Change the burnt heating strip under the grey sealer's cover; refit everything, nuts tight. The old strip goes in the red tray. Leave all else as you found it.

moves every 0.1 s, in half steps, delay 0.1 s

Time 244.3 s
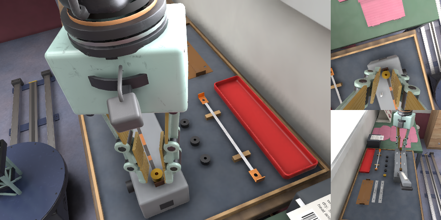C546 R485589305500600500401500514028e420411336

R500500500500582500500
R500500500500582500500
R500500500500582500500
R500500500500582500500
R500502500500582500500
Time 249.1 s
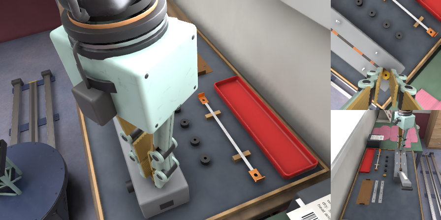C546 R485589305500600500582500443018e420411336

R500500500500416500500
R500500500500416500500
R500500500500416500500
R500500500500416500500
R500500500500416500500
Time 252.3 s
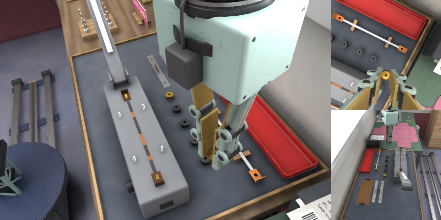C546 R509586309499600500556500417018e430420341

R503540501499576498500
R500542500499578498500
R500546500500580500500
R500544500500576500500
R500538500499568498500
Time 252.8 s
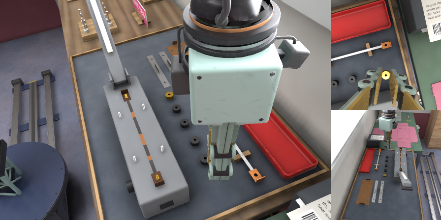C546 R510597309499600500487500401018e435427340

R500534500499556498500
R500524500499534498500
R500518500502514499500
R500510500500504500500
hold
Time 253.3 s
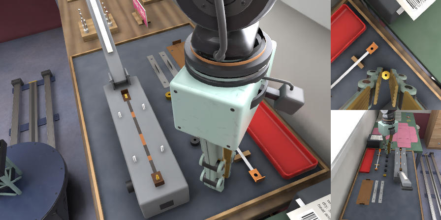C546 R510605309500600500448500415018e437432338

hold
hold
R500500500500500500510
hold
hold
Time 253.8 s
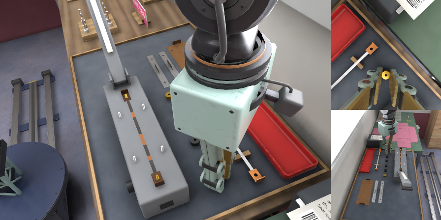C546 R510605309500600500447500415018e438432339

hold
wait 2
R500488500
R500476500500496500500
R500468500500482500500
R500470500500466500500
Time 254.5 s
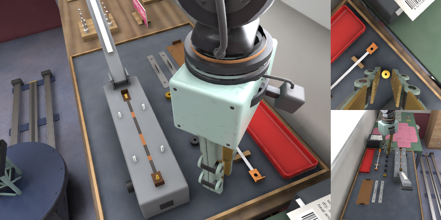C546 R510603309500600500448500414028e437431339

R500462500500444500500
R500454500500428500500
R499452498501422502500
R497454499501422502500
R492460498501420502500
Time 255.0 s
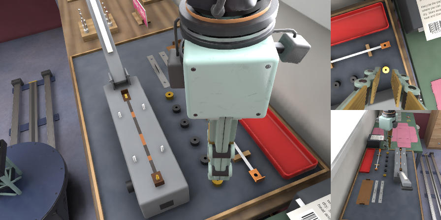C546 R510592309500600500498500400028e432424340

R485466498500420500500
R480474494500422500500
R471480492501422502500
R463490490501420502500
R458494488500420500500
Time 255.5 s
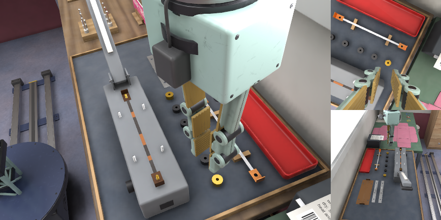C546 R506584308500600500565500424028e427417341

R453498489500422500500
R452500487499422503500
R452500487499420503500
R453500489499422503500
R456502489499428503500
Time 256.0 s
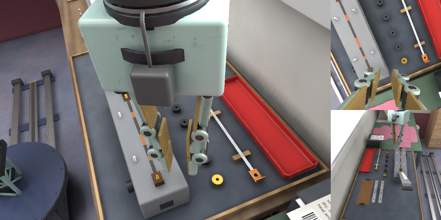C546 R494583305501600500599499488028e421411338

R462502491501438502500
R475506494501460502500
R491512496500482500500
R497510499
hold
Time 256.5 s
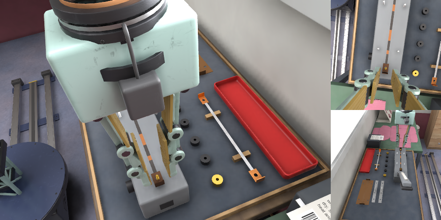C546 R486585303501600500594499534028e418409336

R500498500
hold
hold
hold
R500516500
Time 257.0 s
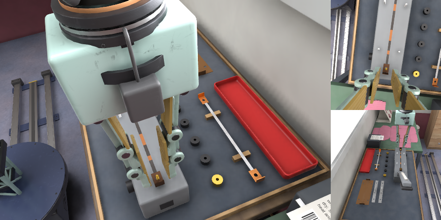C546 R485585303501600500594499534028e418409336

R500530500
R500534500
R498526501
R498514501498500501500
hold
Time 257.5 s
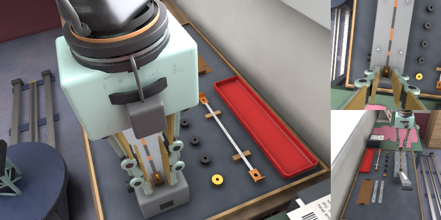C546 R485592303500600500594500533028e421413334

R500498500500500500500
R500500500500500500472
hold
hold
hold
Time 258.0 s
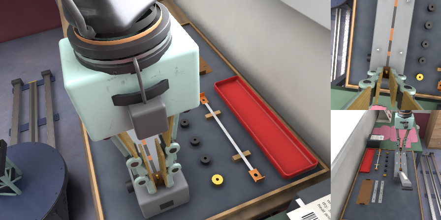C546 R485592303500600500594500533016e421413335

hold
hold
R500488500
R500478500
R500468500
R502466499
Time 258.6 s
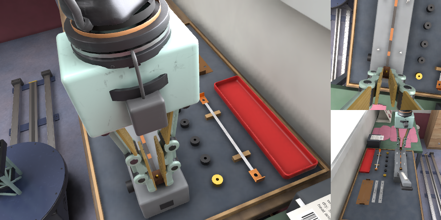C546 R485589303500600499594500533015e420412335

R508460502
R521458504502500499500
R545474508502500496500
R570490511503500493500
R589502516503500493500
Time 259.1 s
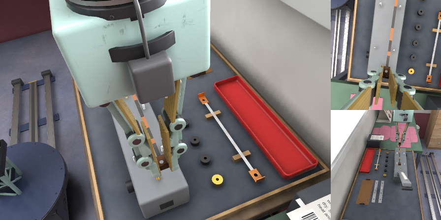C546 R490580304501600500594499533015e418408338

R602500518504500491500
R607502519504500488500
R607502519503500486500
R605502518503500486500
R606500517502500485500
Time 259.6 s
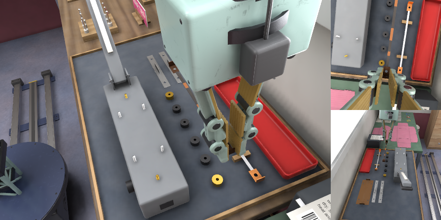C546 R516580308506600503594493533015e428419340

R607502519502500485500
R603502519503500486500
R588510514502500487500
R570522511503500489500
R546544507
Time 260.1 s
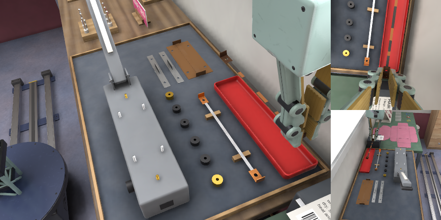C546 R542581313513599505593486533015e438432342

R523562503500500493500
R507564500
R502550499
R499534498
R497522499
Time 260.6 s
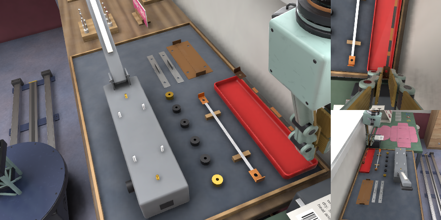C546 R549594314517598506592481533015e444441341

R499510498
hold
R500500500
hold
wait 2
R495510510
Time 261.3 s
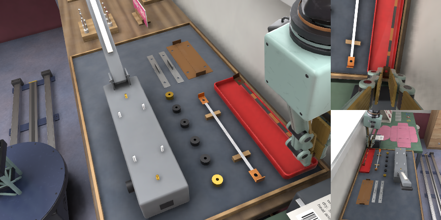C546 R549597314518598506592481533015e445443341

R490518518
R487524522
R488522519
R493522511
R498522504
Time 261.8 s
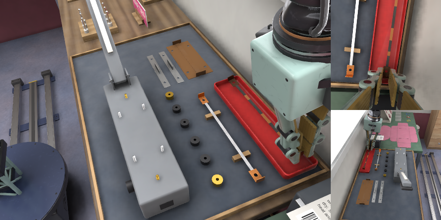C546 R546602318518598506592481533015e445443343

R500520500
R500518500
hold
hold
hold
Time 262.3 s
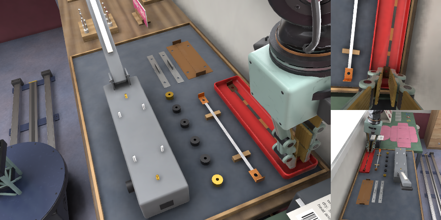C546 R546606318518598506592481533015e447446342

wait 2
R500500500500500500510
R500502500500500500508
hold
R500500500
hold
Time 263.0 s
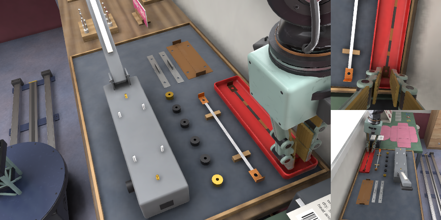C546 R546606318518598506592481533025e447446342

hold
hold
hold
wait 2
R500484500
R498466501500500500495
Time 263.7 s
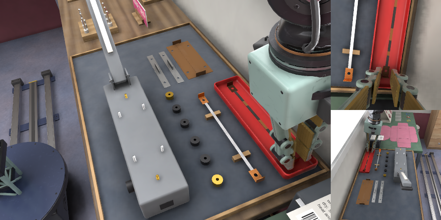C546 R546606318518598506592481533023e447445342

R497448502
R493446504501500502500
R479460515499500505500
R460478527498500508500
R437492543497500514500
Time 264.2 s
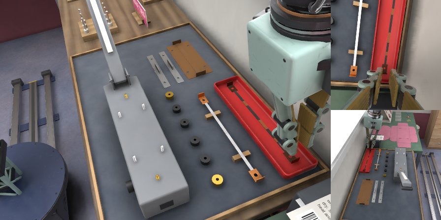C546 R544595319517598506593482533018e443437344

R422498549496500516500
R418500554494500518500
R422502549494500518500
R438502540496500516500
R454508528497500514500
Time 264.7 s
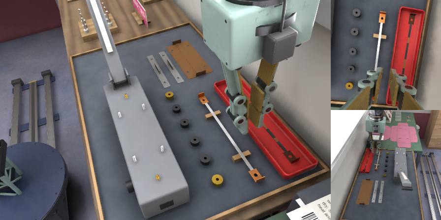C546 R525594332506600501594493534018e439426353

R475520517
R491530508
R498530501
R499520498
R500510500501500502500
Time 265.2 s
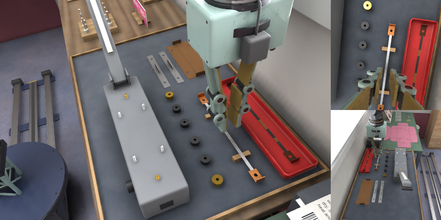C546 R519599336501600500594499534018e440428356

hold
R500500500
hold
hold
hold
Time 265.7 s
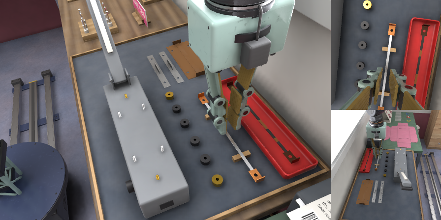C546 R519600336500600500594500534018e441429356

R500514500
R500528500
R500534500
R500526500
R500514500
hold
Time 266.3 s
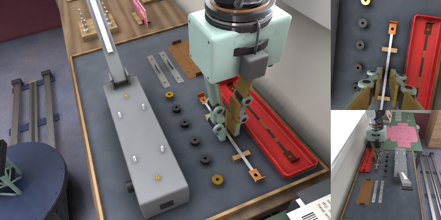C546 R519606336500600500594500534018e443433355

hold
R500500500500500500482
hold
hold
hold
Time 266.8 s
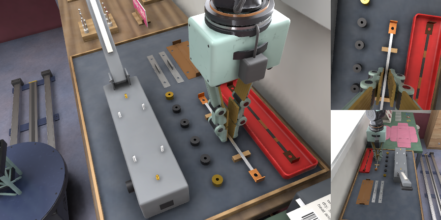C546 R519607336500600500594500534006e444433355

hold
hold
R500486500
R500470500
R500446500
R500432500
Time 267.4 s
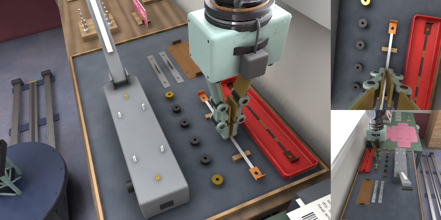C546 R519604336500600500594500534005e442431356

R490422499
R477426497
R451448492
R426470489
R405490485
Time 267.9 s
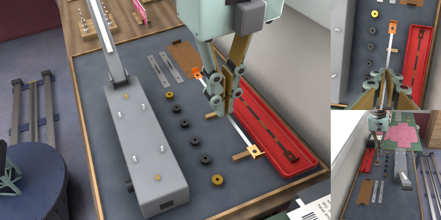C546 R513586335501600500594499534005e433417357

R395496484
R392500484
R396500486
R410500487
R428502490
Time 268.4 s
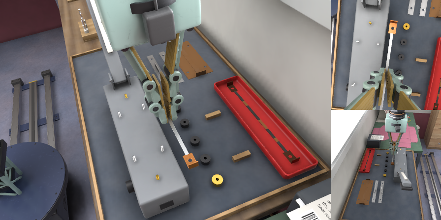C546 R487585332502600500594498534005e420404353

R456510494
R477518497
R492522498
R499520498
R502510499
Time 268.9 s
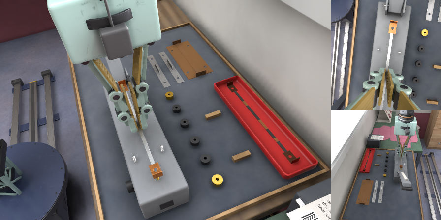C546 R476588330500600500594500534005e417403351

hold
R498500501
hold
hold
hold
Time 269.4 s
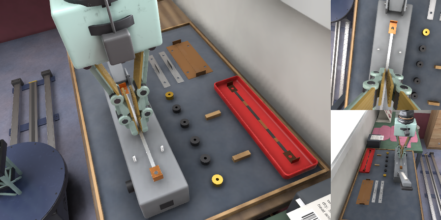C546 R476589330500600500594500534005e418403351

R502502499
R500508500
R500512500
R500512500
R500510500
R500510500
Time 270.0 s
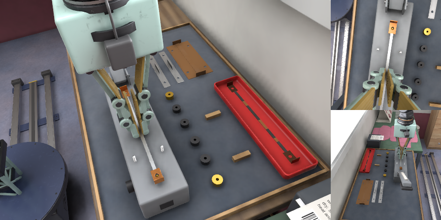C546 R476591330500600500594500534005e420405350

R500508500
hold
hold
hold
R500500500500500500512
hold
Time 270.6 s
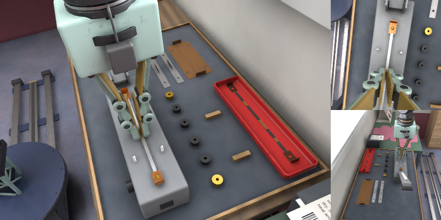C546 R476593330500600500594500534005e420406350

hold
R500500500
hold
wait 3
R500488500
R500476500500502500500
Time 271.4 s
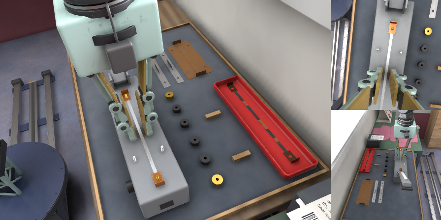C546 R476592330500600500594500534018e420406350

R500470500500512500500
R502472499500524500516
R509472495500542500500
R519470489500558500500
R534484479500568500500
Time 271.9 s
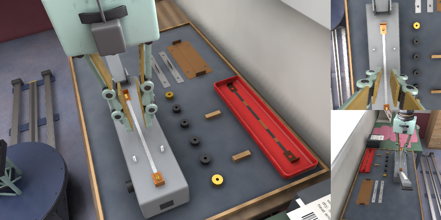C546 R477584329500600500599500511028e416401351

R550496470500572500500
R555502467501574502500
R557500468500576500500
R557500468499576498500
R557500468499576498500
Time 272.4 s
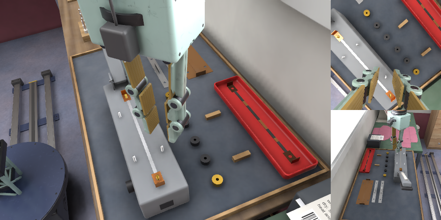C546 R490583321499600500584501446034e420406348

R556502466499576498500
R556502466498576497500
R555504467496576498500
R551508469498576497500
R542520477499576498500
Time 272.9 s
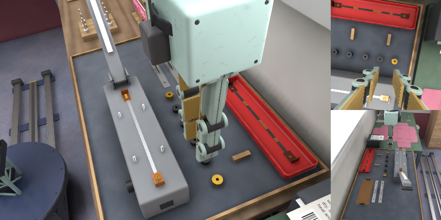C546 R505583313499600500529501404034e427415344

R529530482499576498500
R517546490498576497500
R507554496498572497500
R502550499498558497500
R500540500499544498500
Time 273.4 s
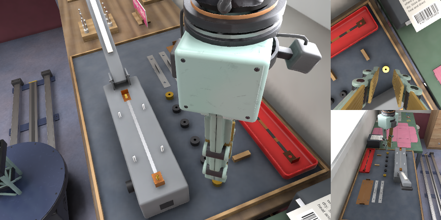C546 R510594309499600501462500408034e433425340

R498528501499526498500
R498520501499510498500
hold
hold
hold
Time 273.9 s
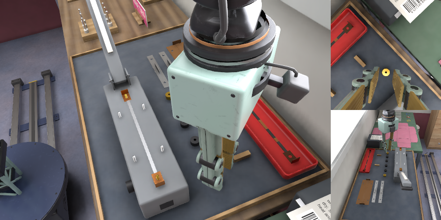C546 R510600309500600500447500415034e435429339

hold
hold
R500514500
R500528500
R500532500
R500524500
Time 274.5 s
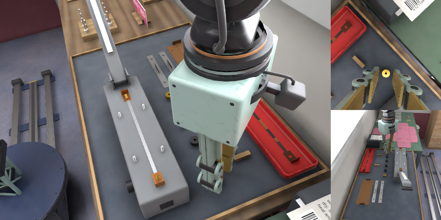C546 R510603309500600500448500415034e436430339

R500514500
hold
hold
R500498500500500500466
hold
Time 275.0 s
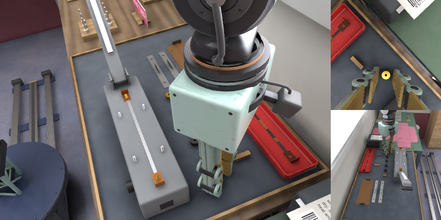C546 R510606309500600500448500415034e438433338

hold
hold
hold
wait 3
R500492500500498500500
R500482500500492500500
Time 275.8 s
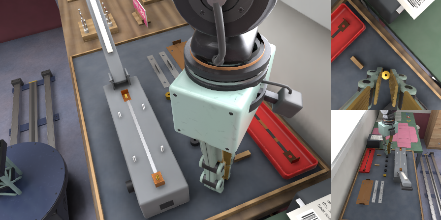C546 R510606309500600500448500415018e438433338

R500472500500472500500
R500468500500450500500
R502464499501436502500
R502460499501428502500
R500460500501426502500
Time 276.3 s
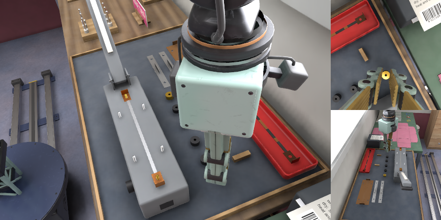C546 R510599309500600500478500403018e435428339

R498460501500426500500
R497462499500424500500
R495466499500424500500
R489472497500424500500
R486474497500424500500
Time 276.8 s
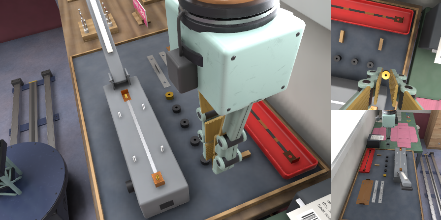C546 R510589309500600500546500411018e431422341

R481480495501426502500
R476486496499426503500
R469492495499424503500
R466494495500424500500
R463500492501426502500
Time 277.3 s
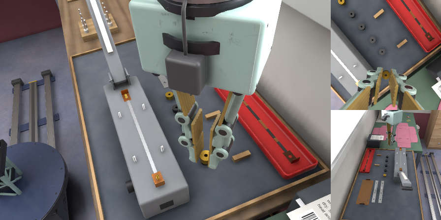C546 R504584308500600500592500461018e427416341

R460502492501426502500
R460502492501424502500
R460500492501424502500
R461502493501424502500
R461502493499426503500
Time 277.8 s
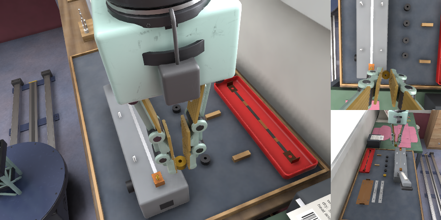C546 R494584306500600500596500530018e422412339

R464502494498432501500
R468502494500440500500
R481506495501462502500
R490512499501482502500
R498510501
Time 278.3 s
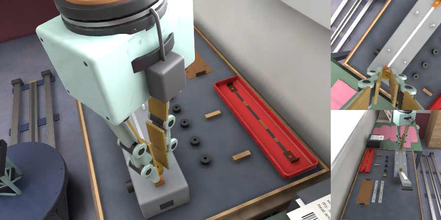C546 R485585305500600500565500576018e418409337

hold
hold
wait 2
R500502500
R500508500500498500500
R500510500
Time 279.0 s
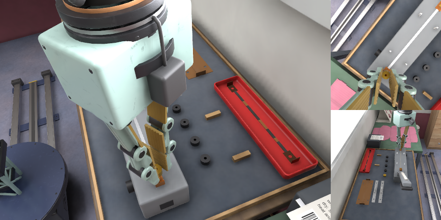C546 R485586305500600500563500578018e419409337

R500512500
R500510500
R500510500
R500508500
hold
